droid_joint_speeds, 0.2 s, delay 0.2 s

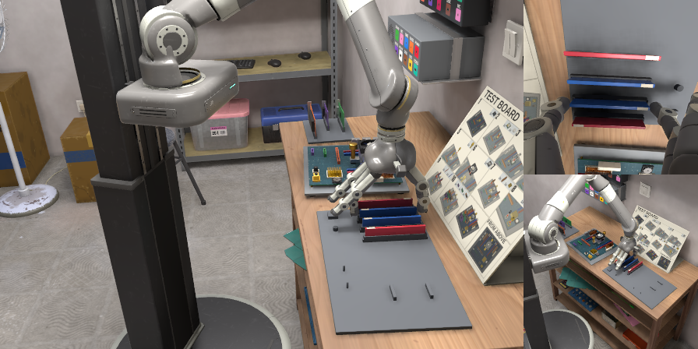R joints -37 60 -43 108 52 47 103, 568 23 48, 0 0 -100, -94 -34 0, 135, tips 0 -80 176, 30 125 157, 0 77 178, -30 125 157. Torso joints 877. Base. Camera 713 -1104 717, -33 83 -46, 94 34 -7

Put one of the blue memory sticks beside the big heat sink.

[0.00, 0.00, 0.00, 0.00, 0.00, 0.00, 0.00, 0.23, 0.000, 0.006, 0.002, 0.000, -0.003, 0.004, 0.000, -0.003, 0.002, 0.000, 0.002, -0.001, 0.000, 0.000, 0.000, 0.00]
